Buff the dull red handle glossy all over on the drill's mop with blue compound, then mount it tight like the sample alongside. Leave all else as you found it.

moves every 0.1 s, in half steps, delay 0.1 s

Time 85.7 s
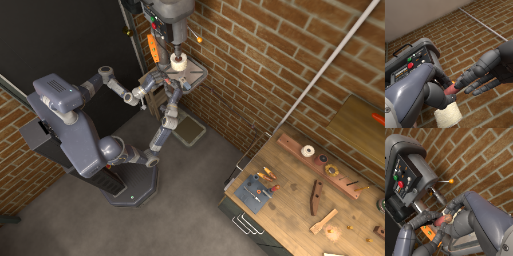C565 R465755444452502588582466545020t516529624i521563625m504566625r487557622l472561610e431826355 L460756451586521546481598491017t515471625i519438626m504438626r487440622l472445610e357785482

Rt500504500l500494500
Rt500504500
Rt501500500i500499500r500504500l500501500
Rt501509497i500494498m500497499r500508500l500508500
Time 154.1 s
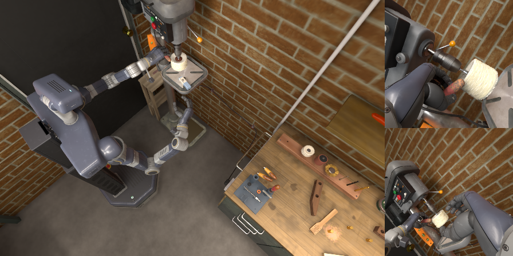C565 R480755412454500589583466544040t515519624i521574625m504575625r487575622l472577609e435826342 L458755495537561570431569477017t516470624i521438626m505438626r487440621l472443609e364791476

L499498494505488506500
L501500496500492507500
L501498498495494507500
L501498498493496507500
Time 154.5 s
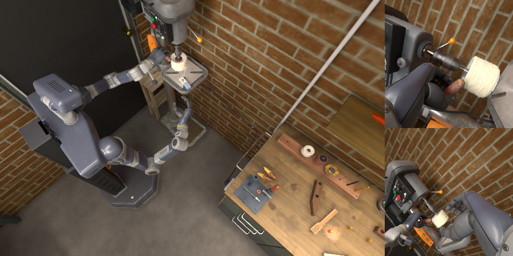C565 R480755412454500589583466544040t515519624i521574625m504575625r487575622l472577609e435826342 L457755494528558576430567474017t516470624i521438626m505438626r487440621l472443609e367788475

L501500498493496507500
L500498500493494507500
L500498500493494507500
L500498500493496507500
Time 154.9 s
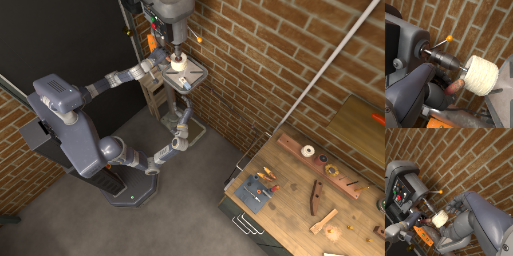C565 R480755412454500589583466544040t515519624i521574625m504575625r487575622l472577609e435826342 L457754494522564574428561468017t516470624i521438626m505438626r487440621l472443609e371785474

L500498500494496505500
L500498500496498502500
L498500499502502497500
L496502499509506491500
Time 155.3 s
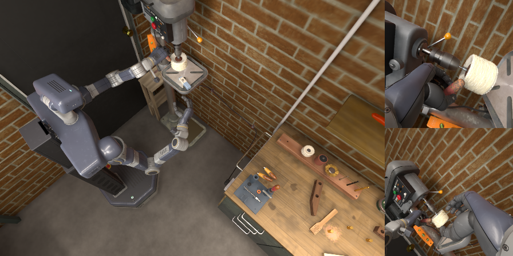C565 R480755412454500589583466544040t515519624i521574625m504575625r487575622l472577609e435826342 L458754494517568571426557464017t516470624i521438626m505438626r487440621l472443609e373782473

L497504498512508489500
L497502498514508488500
L497502498515508486500
L496502499515510486500
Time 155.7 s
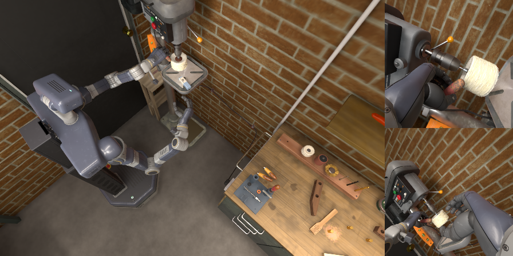C565 R480755412454500589583466544040t515519624i521574625m504575625r487575622l472577609e435826342 L458755494526560575429565472017t516470624i521438626m505438626r487440621l472443609e369787474

L497502498516510487500
L496502499516508487500e468524504
L497502498512508489500
L496500499506506492500
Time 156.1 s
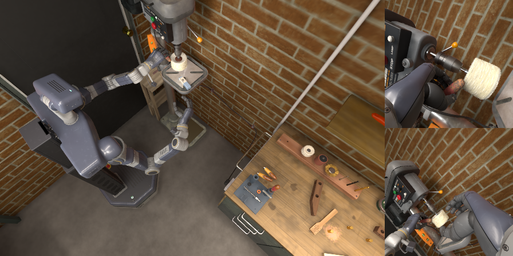C565 R480755413454500589583466544040t515519624i521574625m504575625r487575622l472577609e435826342 L457755494537548580435574485017t516470624i521438626m505438626r487440621l472443609e362794475

L494492498496502499500
L491486499484498508500
L491484499479496512500t502466486r501501500l500501500
L491488499482496512500
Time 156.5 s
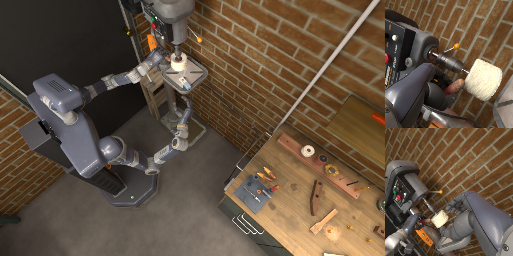C565 R480755413454500589583466544040t515519624i521574625m504575625r487575622l472577609e435826342 L457754494538550578435574485017t516470624i521438626m505438626r487440620l472443609e361793476

L492492497490498508500
hold
L497498500
hold
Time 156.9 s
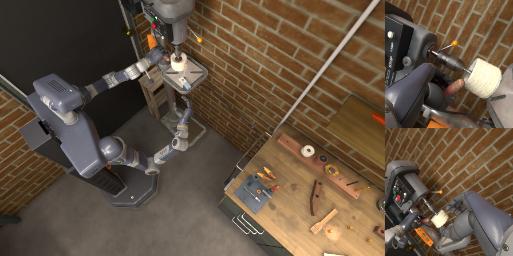C565 R480755412454500589583466544040t515519624i521574625m504575625r487575622l472577609e435826342 L455753493534559573431569477017t515470624i521438626m505438626r488439621l472444609e364789476

hold
hold
hold
hold
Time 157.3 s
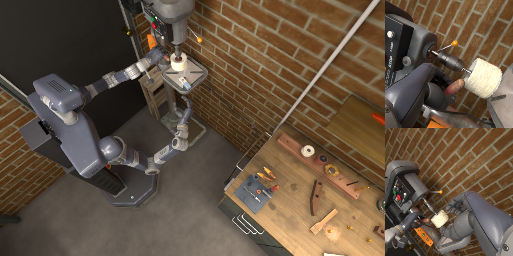C565 R480755412454500589583466544040t515519624i521574625m504575625r487575622l472577609e435826342 L456753493534559573431569477017t515470624i521438626m505438626r488439621l472444609e364789476

hold
hold
hold
hold
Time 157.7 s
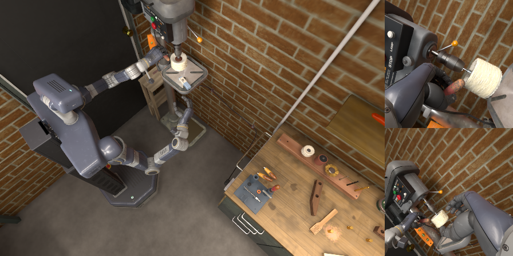C565 R480755412454500589583466544040t515519624i521574625m504575625r487575622l472577609e435826342 L456753493534559574431569477017t515470624i521438626m505438626r488439621l472444609e364789476

L498500499
L500502500
L503504502
L503506502
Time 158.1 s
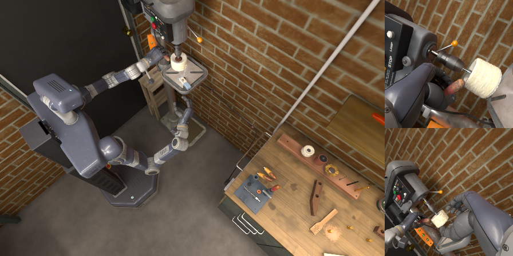C565 R480755412454500589583466544040t515519624i521574625m504575625r487575622l472577609e435826342 L456753493534559574431569477017t515470624i521438626m505438626r488439621l472444609e364789476

L504506501
L504506501500498500500
L503504500503496502500
L501500498505492503500
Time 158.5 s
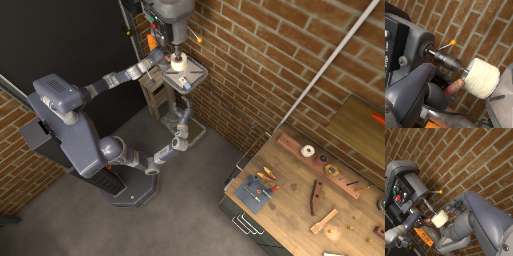C565 R480755412454500589583466544040t515519624i521574625m504575625r487575622l472577609e435826342 L457754494534559574431569477017t515470624i521438626m505438626r488439621l472444609e365790476

L502498497502492504500
L502498497498494506500
L500500497495494507500
L498498499494494505500
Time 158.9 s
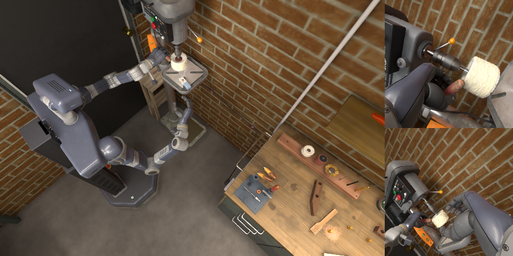C565 R480755412454500589583466544040t515519624i521574625m504575625r487575622l472577609e435826342 L457754494528559576430566474017t515470624i521438626m505438626r488439621l472444609e368788475

L500498500493496507500t504466486
L500498500493496507500
L500498500493496507500
L500498500493496507500e513480499
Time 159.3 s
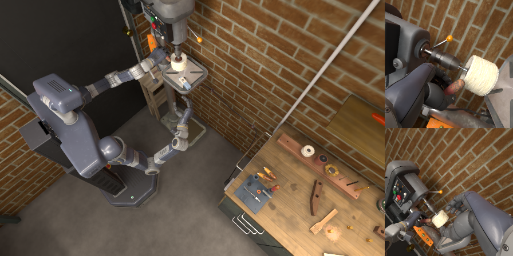C565 R480755413454500589583466544040t515519624i521574625m504575625r487575622l472577609e435826342 L457754494522564574428561468017t515470624i521438626m505438626r488439621l472444609e371785474

L500498500494496505500
hold
L498500499502500497500
L496500499509504491500
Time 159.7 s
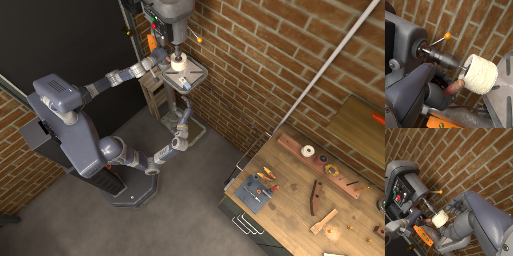C565 R480755412454500589583466544040t515519624i521574625m504575625r487575622l472577609e435826342 L458755494518568571426557464017t515470624i521438626m505438626r488439621l472444609e373782474

L495502497512508489500
L494502498515510489500
L497502498516510487500
L496502499515508486500
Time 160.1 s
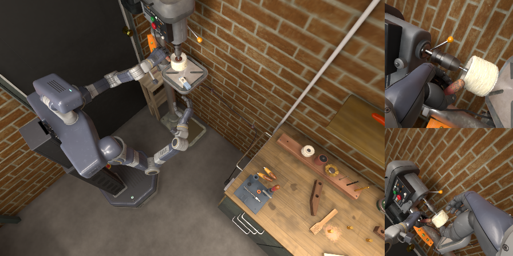C565 R480755412454500589583466544040t515519624i521574625m504575625r487575622l472577609e435826342 L457755494526560576429565473017t515470624i521438626m505438626r488439621l472444609e368787475

L497502498515508486500t505466486r500502499
L497502498515510486500
L496502499512508486500
L496500499509506491500
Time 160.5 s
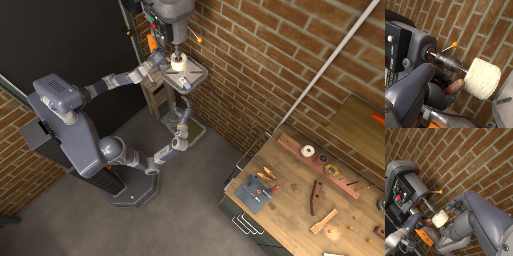C565 R480755412454500589583466544040t515519624i521574625m504575625r487575622l472577609e435826342 L457755494537548580435574485017t515470624i521438626m505438626r488439621l472444609e362793475

L494492498494502501500e499488509
L491486499483498510500
L491484499479496512500
L491488499482496512500
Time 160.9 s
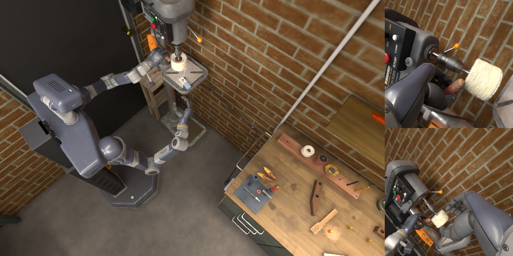C565 R480755413454500589583466544040t515519624i521574625m504575625r487575622l472577609e435826342 L456754494538550578435574484017t516470624i521438626m505438626r488439620l472444609e361792477

L494492498490498508500
hold
hold
hold
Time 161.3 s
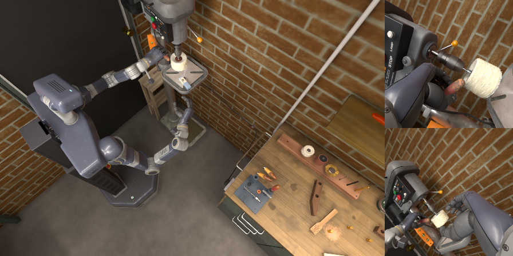C565 R480755412454500589583466544040t515519624i521574625m504575625r487575622l472577609e435826342 L456753493534559573431569477017t516470624i521438626m505438626r488439620l472444609e364788477

hold
hold
L496498499
hold
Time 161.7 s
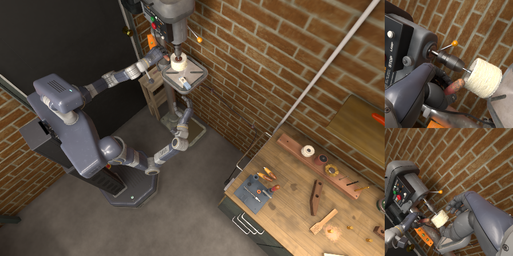C565 R480755412454500589583466544040t515519624i521574625m504575625r487575622l472577609e435826342 L456753493534559573431569477017t516470624i521438626m505438626r488439620l472444609e364788477

hold
Lm500512495r499501500
hold
L500500500
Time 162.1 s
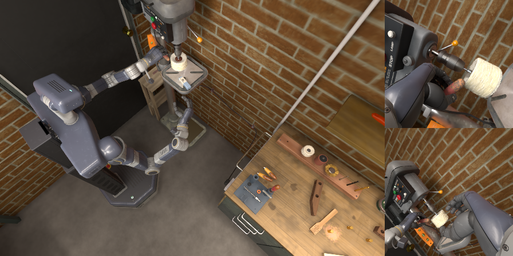C565 R480755412454500589583466544040t515519624i521574625m504575625r487575622l472577609e435826342 L455752493534559574431569477017t516470624i521438626m505438626r488439620l472444609e364788477

L503502500
L504504501
L504506501
L503508502
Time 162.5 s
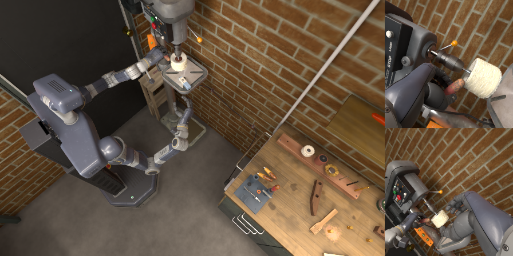C565 R480755412454500589583466544040t515519624i521574625m504575625r487575622l472577609e435826342 L456753494534559574431569477017t516470624i521438626m504438626r487439621l472444609e364789477

L504506501502498501500
L503502500503494502500
L501500498505492503500
L501500498501492506500
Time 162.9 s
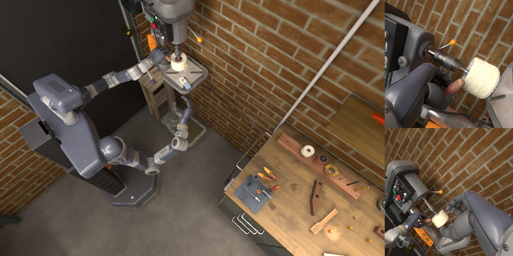C565 R480755413454500589583466544040t515519624i521574625m504575625r487575622l472577609e435826342 L457754494532558575431568477017t516470624i521438626m504438626r487439621l472444609e365789476

L502498497498494506500t503467486r501501500
L500498497495494507500
L498498499493496507500
L500498500493496507500
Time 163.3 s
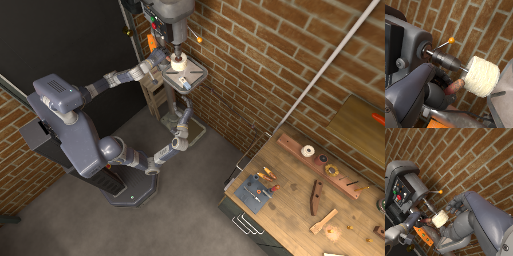C565 R480755412454500589583466544040t515519624i521574625m504575625r487575622l472577609e435826342 L457754494525560576429565472017t515470624i521438626m504438626r487439621l472444609e368786475

L500498500493494507500
L500498500493494507500
L501498498494496505500
L500498500494496505500
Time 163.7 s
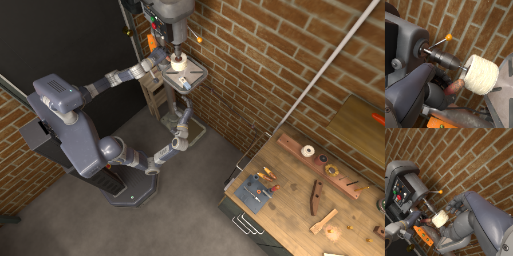C565 R480755412454500589583466544040t515519624i521574625m504575625r487575622l472577609e435826342 L457754494520566573427559466017t515470624i521438626m504438626r487439621l472444609e372783475

hold
L498500499503502495500
L496502499510506490500
L494502498514508488500
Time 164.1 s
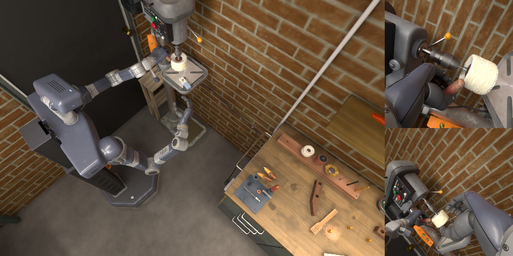C565 R480755412454500589583466544040t515519624i521574625m504575625r487575622l472577609e435826342 L458754494518567572427558465017t515470624i521438626m504438626r487439621l472444609e373782474

L494502498516510487500
L497502498515510486500e467526509
L497502498515510486500
L497502498515510486500
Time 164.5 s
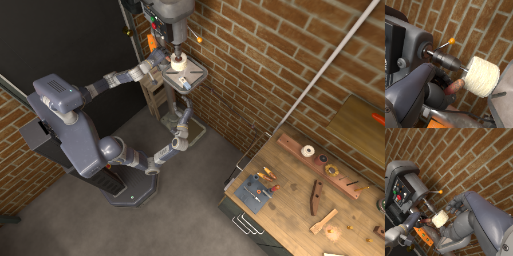C565 R480755412454500589583466544040t515519624i521574625m504575625r487575622l472577609e435826342 L457754494529557577431568476017t515470624i521438626m504438626r487439621l472444609e366788476

L496504499514508488500
L496502499512508489500
L496498499
L493490500493500503500
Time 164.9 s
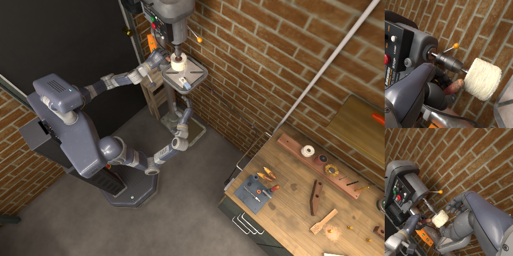C565 R480755412454500589583466544040t515519624i521574625m504575625r487575622l472577609e435826342 L457755494539545580436576488017t515470624i521438626m504438626r487439621l472444609e360794476

L491484499480498511500
L490484498479496512500
L491488496483496510500
L494494498491498506500
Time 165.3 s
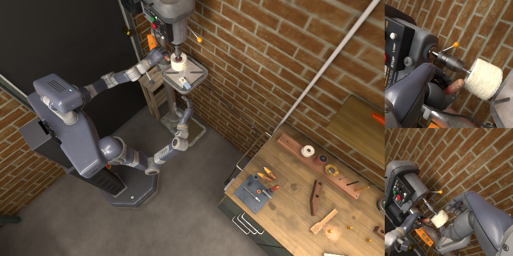C565 R481755412454500589583466544040t515519624i521574625m504575625r487575622l472577609e435826342 L456753494536555575433571480017t515470624i521438626m504438626r487439621l472444609e362790477

hold
hold
hold
hold
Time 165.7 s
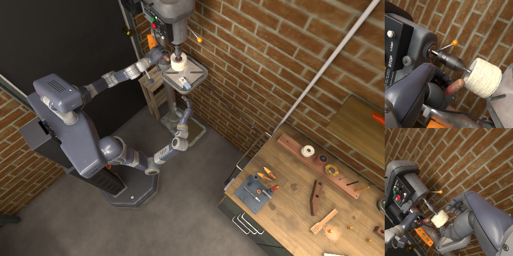C565 R480755412454500589583466544040t515519624i521574625m504575625r487575622l472577609e435826342 L455753493534559573431568477017t515470624i521438626m504438626r487439621l472444609e364788477

hold
hold
hold
hold
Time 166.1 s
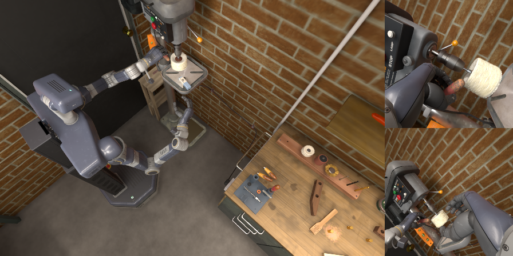C565 R480755412454500589583466544040t515519624i521574625m504575625r487575622l472577609e435826342 L455753493534559573431569477017t515470624i521438626m504438626r487439621l472444609e364788477

L500498500
L502500501
L503504500
L504506501
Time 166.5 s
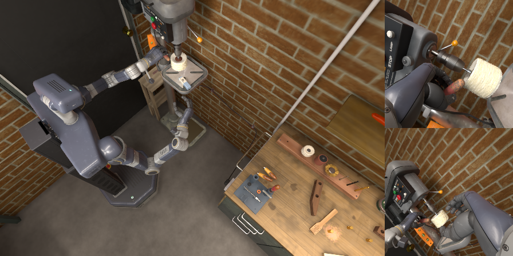C565 R480755412454500589583466544040t515519624i521574625m504575625r487575622l472577609e435826342 L456753494534559573431569477017t515470624i521438626m504438626r487439621l472444609e364788477

L506506502
L506506502
L503504500503496502500
L501502498507492505500
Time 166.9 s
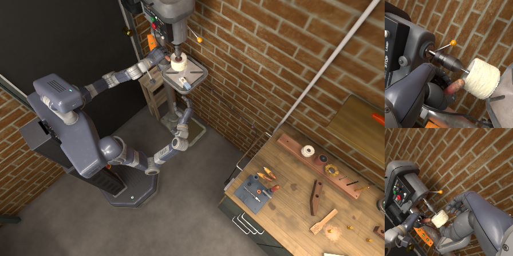C565 R480755412454500589583466544040t515519624i521574625m504575625r487575622l472577609e435826342 L457754494534559573431569477017t515470624i521438626m504438626r487439621l472444609e365789476

L500500497504492505500
L500498497498494506500e513484499
L501496498494494505500
L501498498493494507500
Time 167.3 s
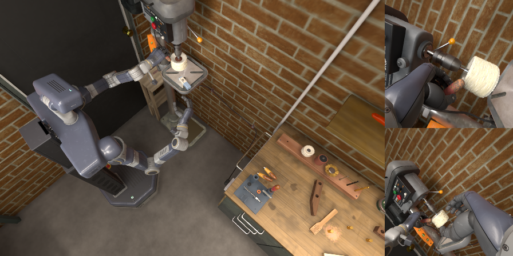C565 R480755412454500589583466544040t515519624i521574625m504575625r487575622l472577609e435826342 L457754494528559576430566475017t515470624i521438626m504438626r487439621l472444609e367787476

L500498500493494507500
L500498500493496507500
L500498500493496507500
L498498499494496505500
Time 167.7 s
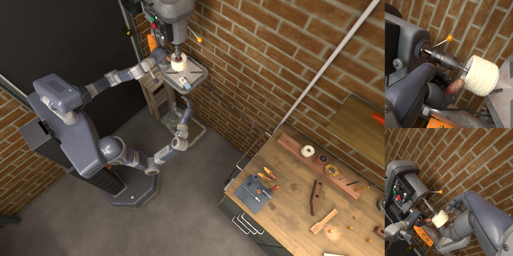C565 R480755412454500589583466544040t515519624i521574625m504575625r487575622l472577609e435826342 L458754494522564574427561468017t515470624i521438626m504438626r487439621l472444609e370783475

L498498499494496505500
L500498500
L498500499502500497500
L496502499509504491500
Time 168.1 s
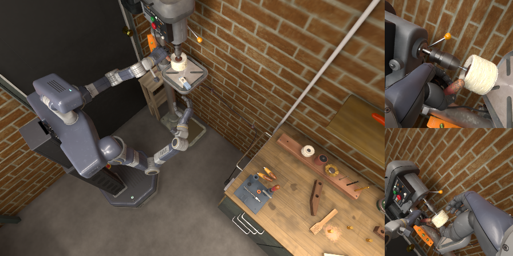C565 R480755412454500589583466544040t515519624i521574625m504575625r487575622l472577609e435826342 L458754494517568571426557464017t515470624i521438626m504438626r487439621l472444609e373781474

L496502499512508489500
L496502499515510486500
L495502497515510486500
L497502498516508487500e467526509
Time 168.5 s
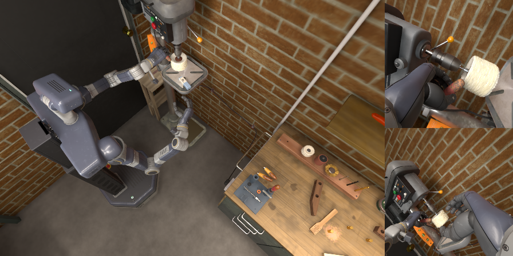C565 R480755412454500589583466544040t515519624i521574625m504575625r487575622l472577609e435826342 L458754494526560575429565472017t515470624i521438626m504438626r487439621l472444609e368786475

L497502498516508487500
L497502498515510486500
L496502499511510488500
L494500501507506493500
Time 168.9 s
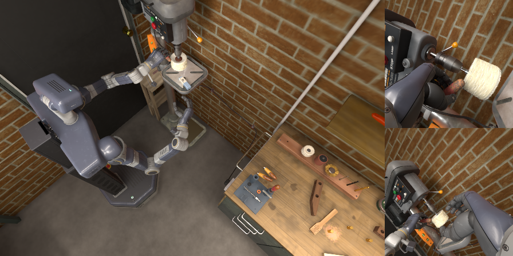C565 R480755412454500589583466544040t515519624i521574625m504575625r487575622l472577609e435826342 L457754494537548580435574485017t515470624i521438626m504438626r487439621l472444609e361792477

L494492498494502501500
L491486499484498508500
L491484499479496512500
L491486499482496512500
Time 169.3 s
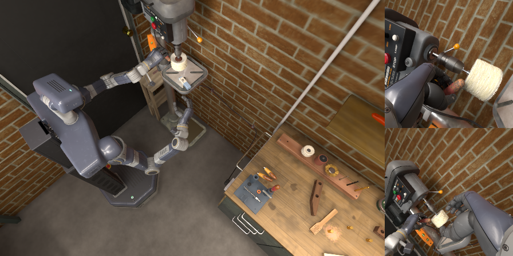C565 R480755413454500589583466544040t515519624i521574625m504575625r487575622l472577609e435826342 L456754494539550577434574485017t515470624i521438626m504438626r487439621l472444609e360792477

L492490497490498508500
hold
hold
L498500499
